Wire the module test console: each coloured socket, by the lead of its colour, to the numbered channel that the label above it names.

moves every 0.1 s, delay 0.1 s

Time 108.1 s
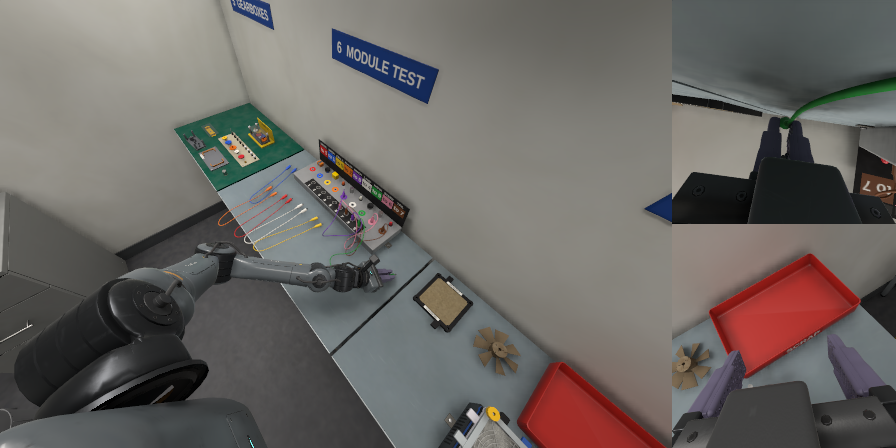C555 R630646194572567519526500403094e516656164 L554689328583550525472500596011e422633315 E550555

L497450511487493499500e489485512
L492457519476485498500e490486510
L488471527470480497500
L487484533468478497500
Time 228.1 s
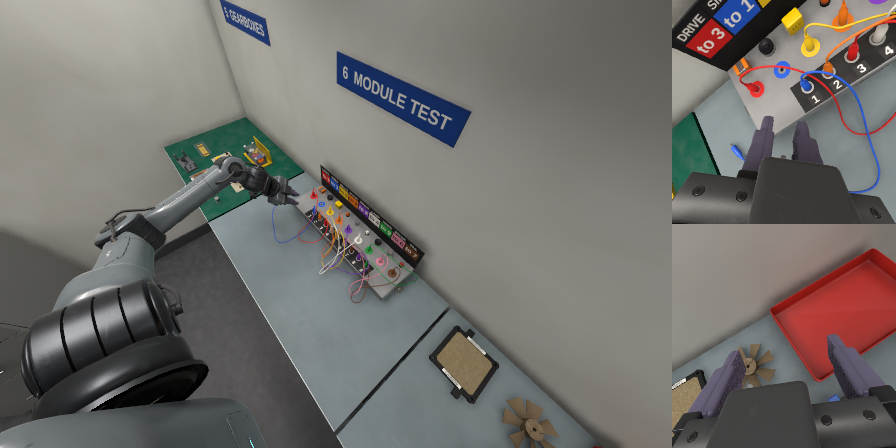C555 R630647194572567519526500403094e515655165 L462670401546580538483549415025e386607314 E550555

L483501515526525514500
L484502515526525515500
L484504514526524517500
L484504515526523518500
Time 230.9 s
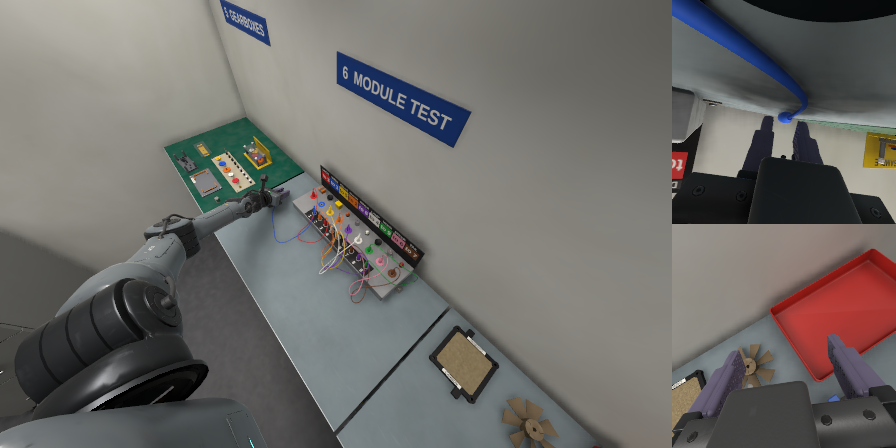C555 R630647194572567519526500403094e515655165 L445697436543550575413501549025e407619321 E550555

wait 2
L500500500
hold
L500500500500500500475
hold
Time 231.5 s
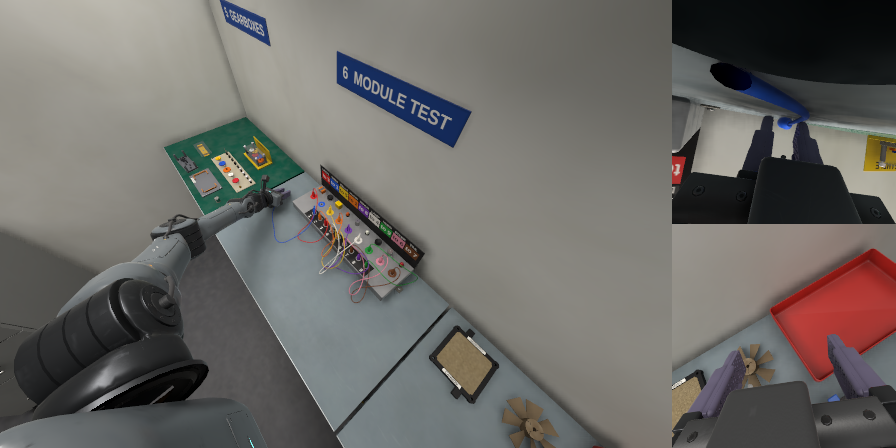C555 R630647194572567519526500403094e515655165 L445698436543550575413500549025e407619321 E550555

hold
hold
hold
hold
hold
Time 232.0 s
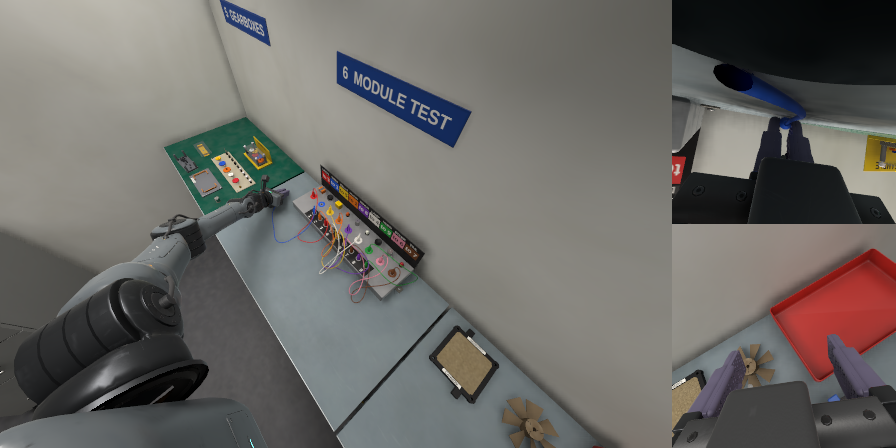C555 R630647194572567519526500403094e515655165 L445698436543550575413500549011e407619321 E550555

hold
L500493500
L500484500
L499469501
L500457500499499498500
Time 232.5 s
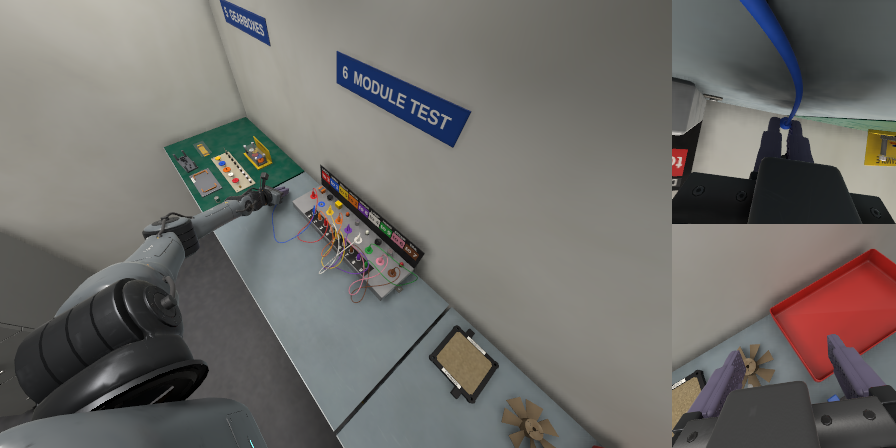C555 R630647194572567519526500403094e515655165 L445688436542550575413501549011e401614321 E550555

L506454497492495492500e471469500
L514458492485491484500
L522468488480487479500
L526480486477484478500
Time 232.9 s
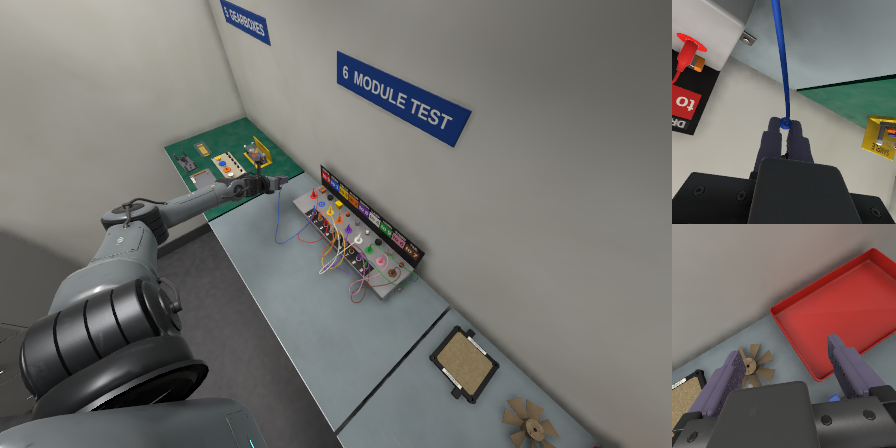C555 R630647194572567519526500403094e515655165 L450673433544556570410527535011e391603321 E550555

L527488485475482477500
L526492485475481477500
L525494486475480479500
L524495487474479480500
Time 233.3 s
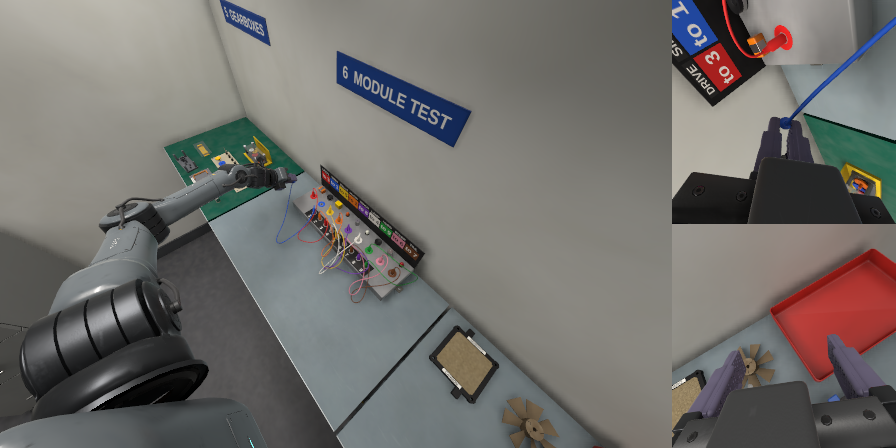C555 R630647194572567519526500403094e515655165 L463668426546567559424564486011e393606321 E550555

L524494488474479481500
L523495488474478482500
L523495488474476483500
L523495488474476484500
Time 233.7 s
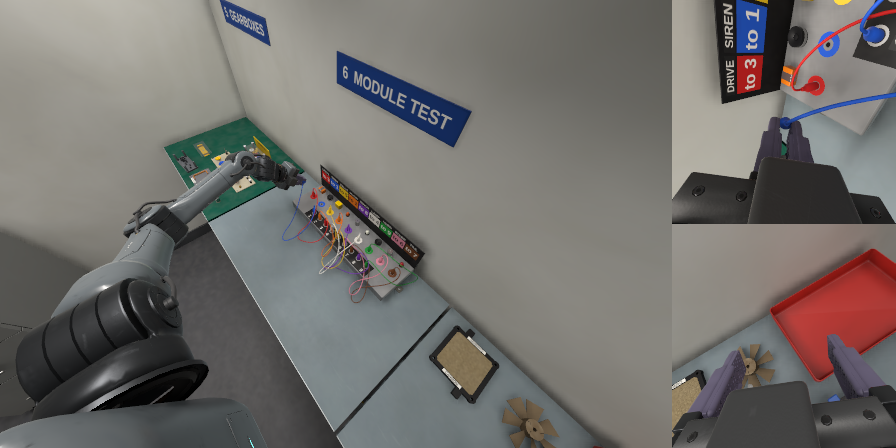C555 R630647194572567519526500403094e515655165 L472666421546575548451567444011e401611323 E550555

L523495488474475485500
L524495488474475487500e531510508
L525496488475474488500e534509509
L526499488475473489500
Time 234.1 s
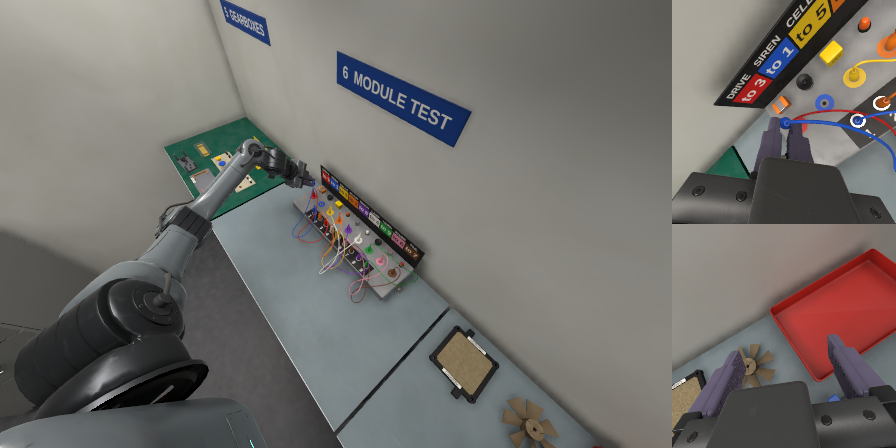C555 R630647194572567519526500403094e515655165 L482664415546581535492544410011e414616327 E550555

L525507487474473491500
L523515488475474492500
L516526492479477494500
L508534496484481496500
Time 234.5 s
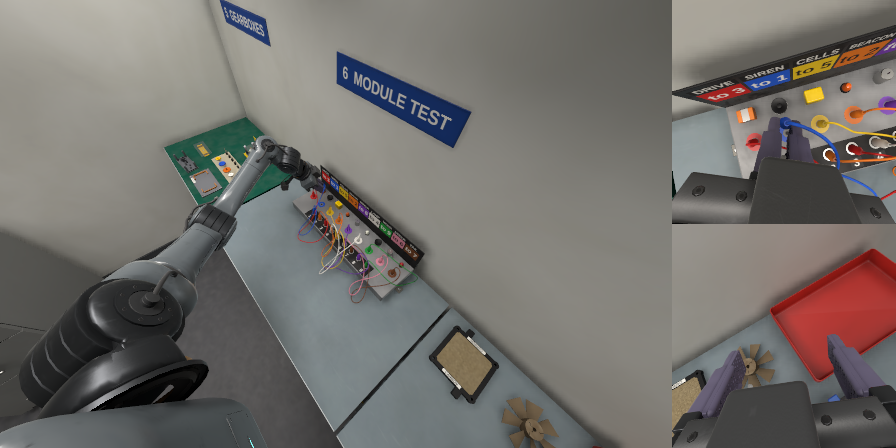C555 R630647194572567519526500403094e514655165 L492673410545587521535505406011e428618330 E550555

L501531498491489498500
L497523500
L494517501
L492514500
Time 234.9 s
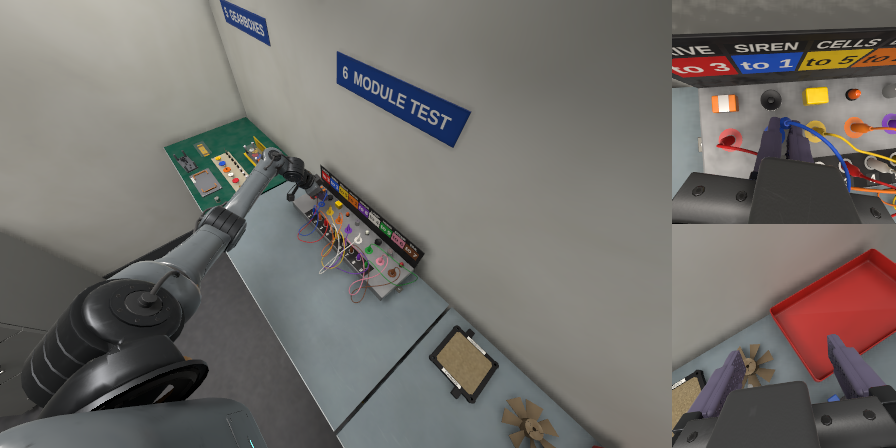C555 R630647194572567519526500403094e515655165 L491682410545587520541500409011e431619329 E550555

L490508499
L489503499
L491500500
L494499500
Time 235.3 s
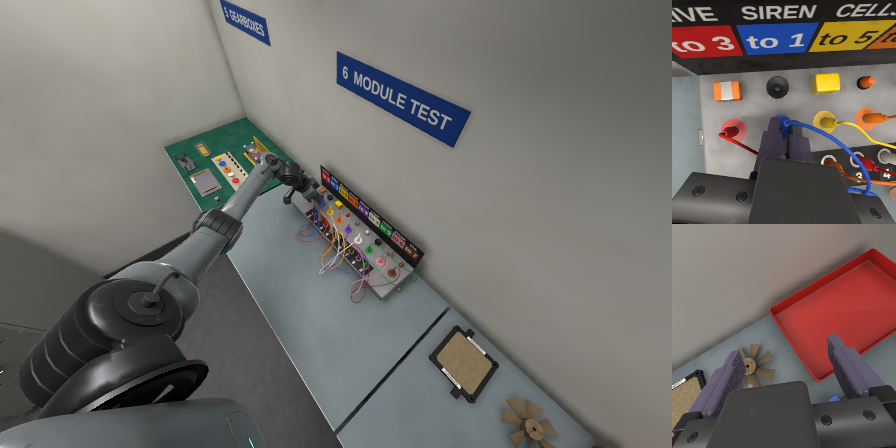C555 R630647194572567519526500403094e515655165 L487684410545587520541500409011e428620328 E550555

hold
hold
hold
L500502500
L500504500
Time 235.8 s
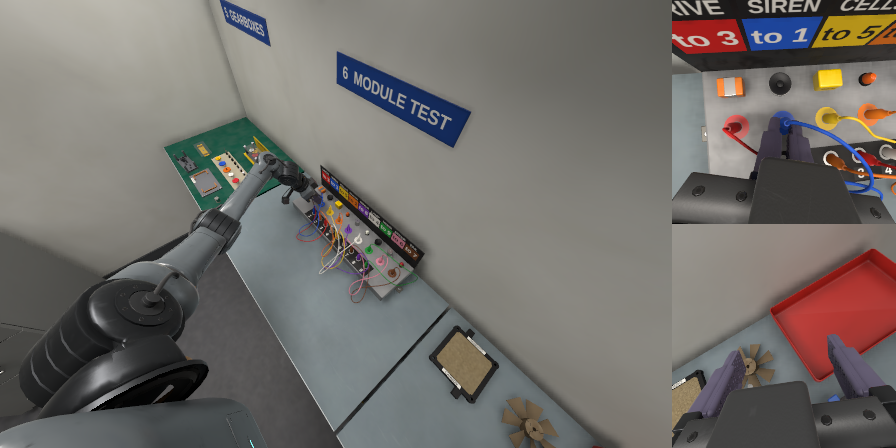C555 R630647194572567519526500403094e515655165 L487684410545587520541500409011e428620328 E550555

L500505499
L500506499
L500506499
L499505499
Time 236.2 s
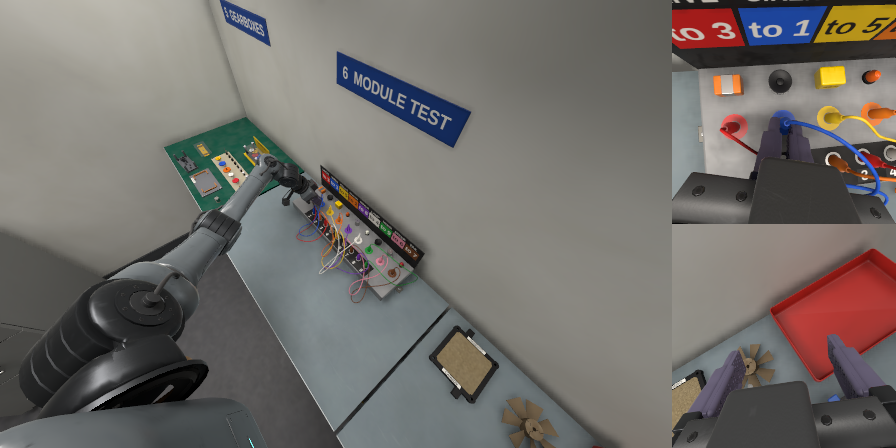C555 R630647194572567519526500403094e515655165 L487686410545587520541500409011e428620328 E550555

L499506499
L498508498
L498509498
L497511497
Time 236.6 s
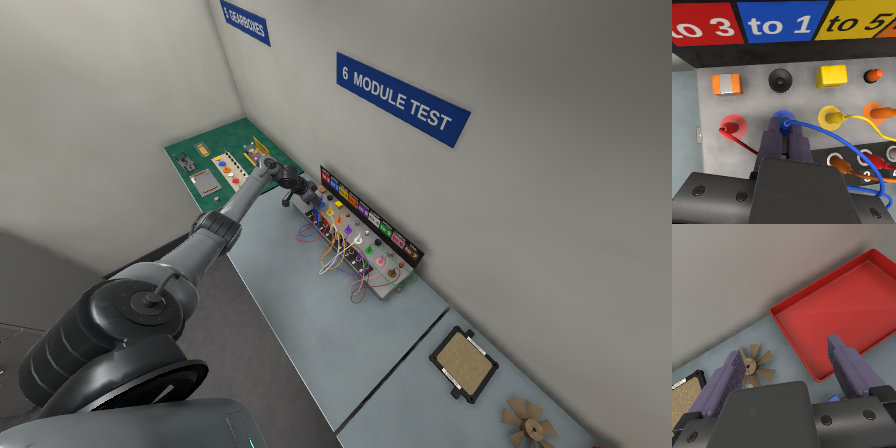C555 R630647194572567519526500403094e514656165 L487687410546587520540500409011e428621327 E550555

L497512497
L497514496
L496514495
L496515495
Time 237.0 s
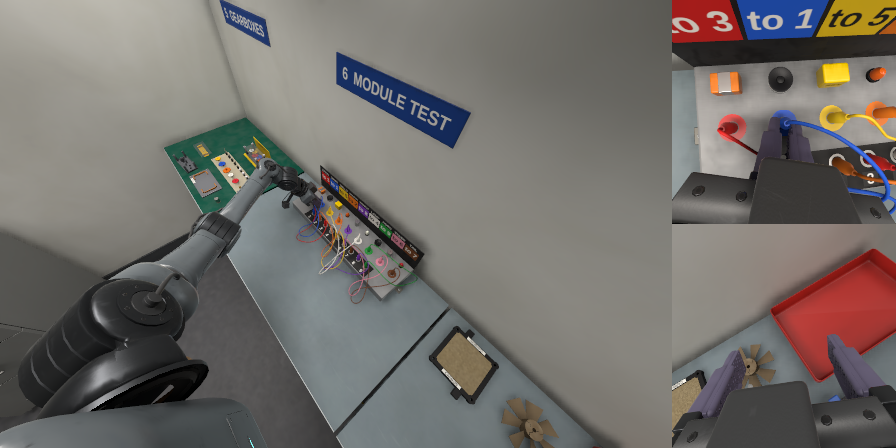C555 R630647194572567519526500403094e514656165 L486688410547586521540500408011e427622326 E550555

L495517494
L499501498499500501500
L499501498499499502500
hold
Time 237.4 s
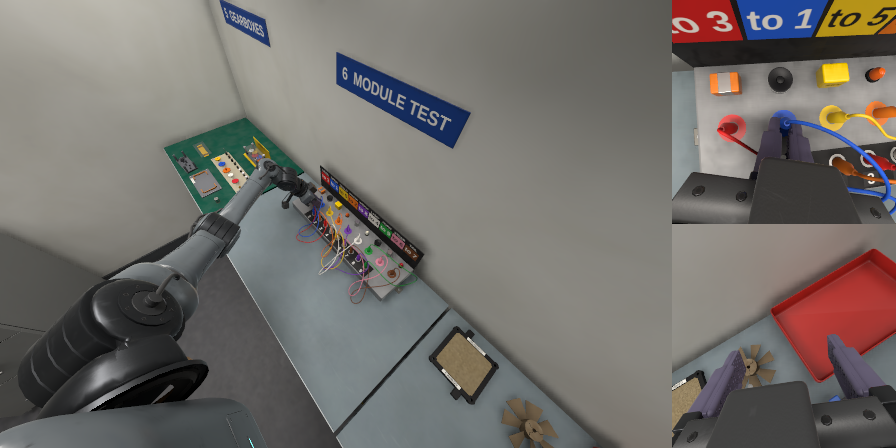C555 R630647194572567519526500403094e514655165 L487688410546586521541500409011e427621327 E550555

hold
L498501498
hold
L498501499499500502500
L499500500
L500499500
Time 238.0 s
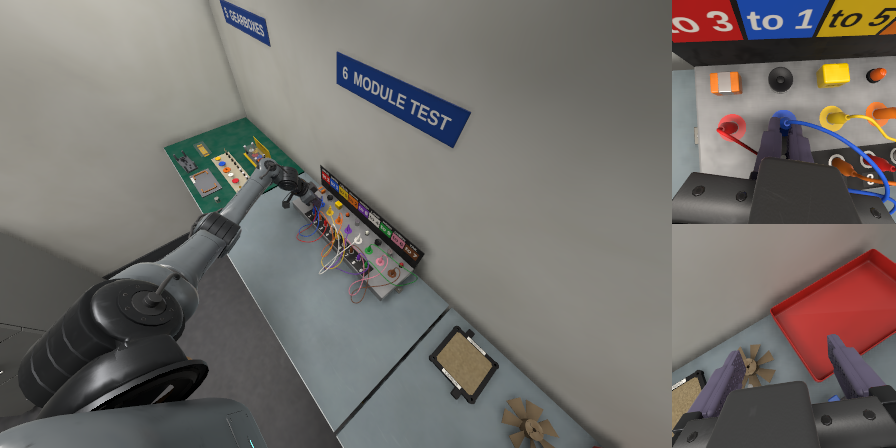C555 R630647194572567519526500403094e515656165 L487688410545587520541500409011e428621327 E550555

hold
hold
L500499500499500500514
hold
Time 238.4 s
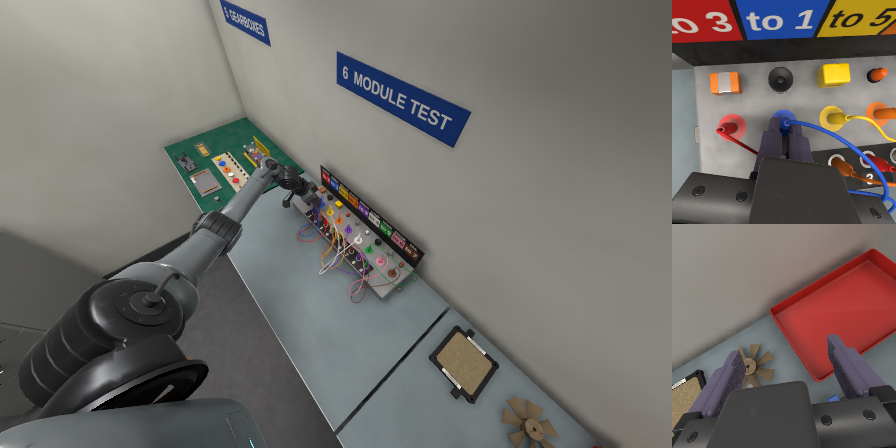C555 R630647194572567519526500403094e515655165 L487688410545587520541500409011e428621327 E550555

hold
hold
hold
hold
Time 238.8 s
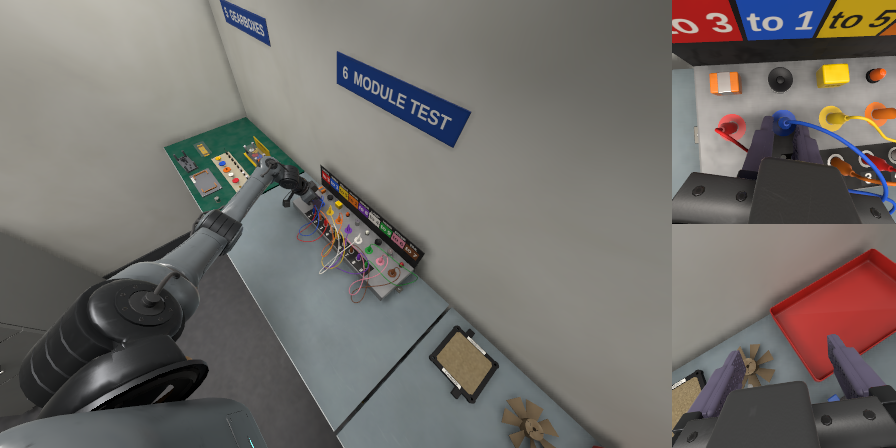C555 R630647194572567519526500403094e515655165 L487688410545587520541499409025e428620328 E550555

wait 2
L498497500
L496494499
L493488498
L490481495
L484469492
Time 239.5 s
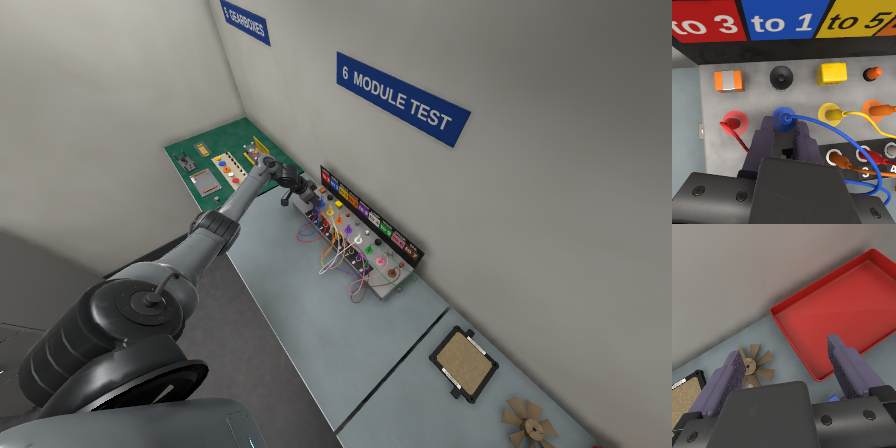C555 R630647194572567519526500403094e514655165 L484682409545587520541500409025e425620327 E550555

L478459490e472492497
L474454488e462482499
L473454485e455473499
L475458482e455469497
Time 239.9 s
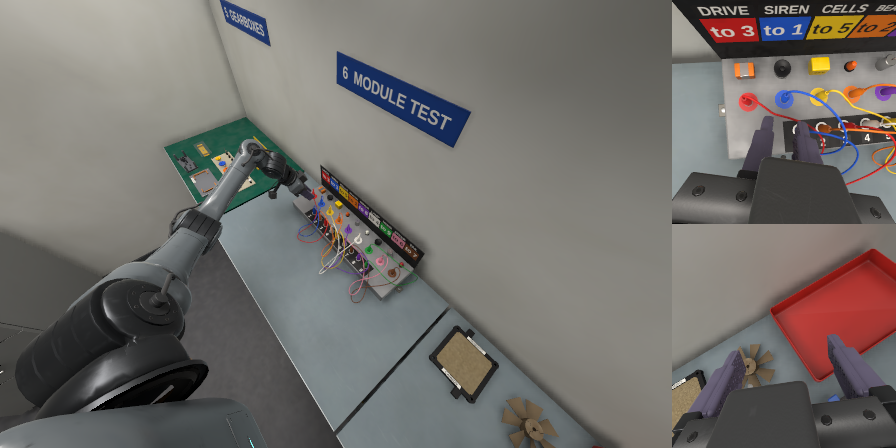C555 R630647194572567519526500403094e515655165 L473663403545587520541500409025e409613326 E550555

L478464482e459467495
L484475486e469472496
L491484491e481481497
L497493496e491491498
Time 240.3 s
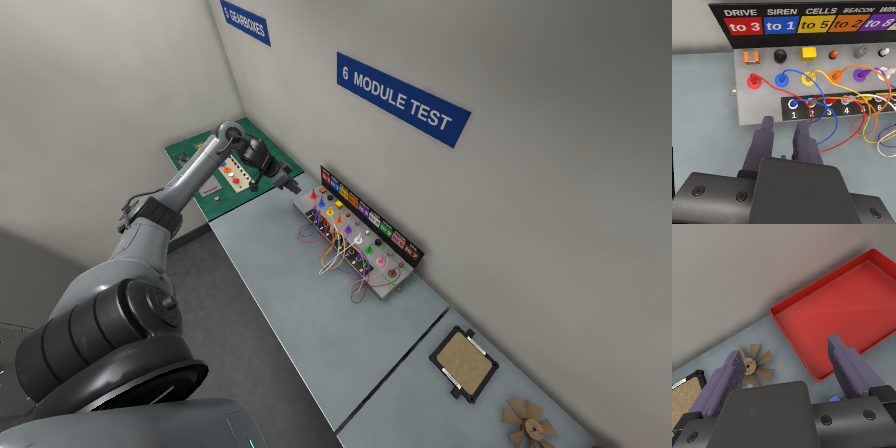C555 R629647194572567519526500403094e515655165 L466652397545587520541500409025e395602324 E550555

L499498499
hold
hold
hold
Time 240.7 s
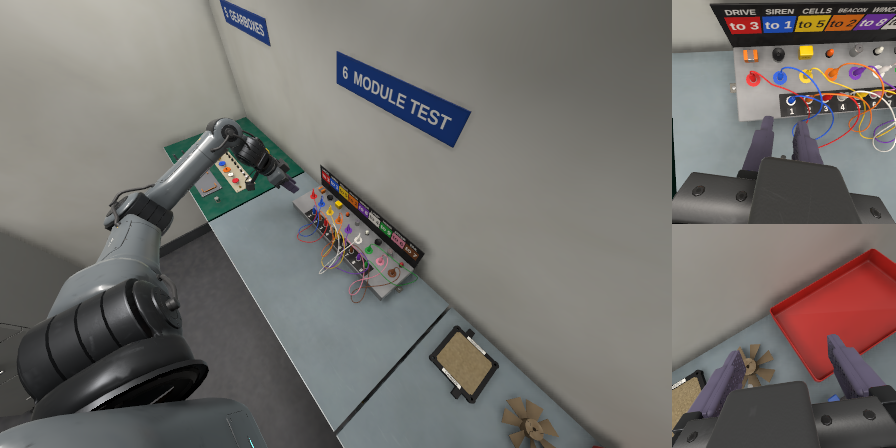C555 R630647194572567519526500403094e515655165 L466651397545587520541499409025e394601324 E550555

hold
hold
hold
hold
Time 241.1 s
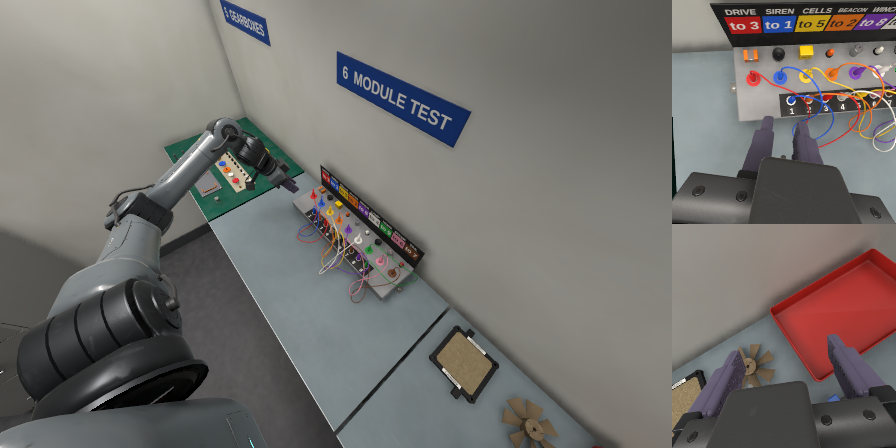C555 R630647194572567519526500403094e515655165 L466651397545587520541499409025e394601324 E550555

hold
hold
hold
hold
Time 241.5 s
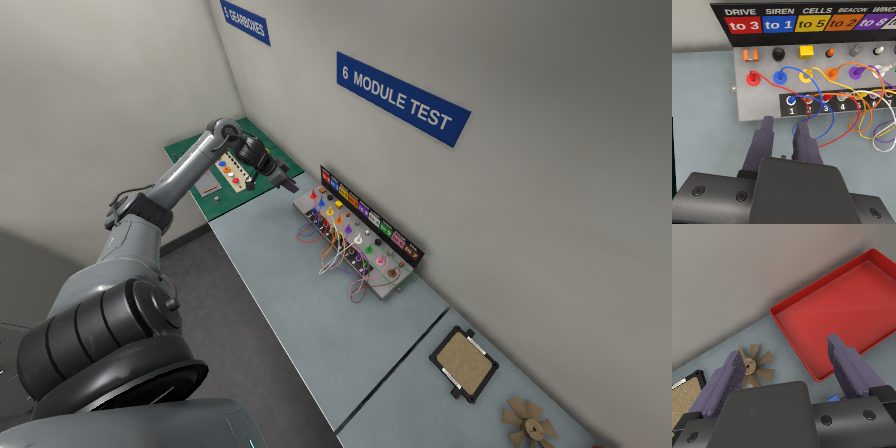C555 R630647194572567519526500403094e515655165 L466651397545587520541499409025e394601324 E550555

done
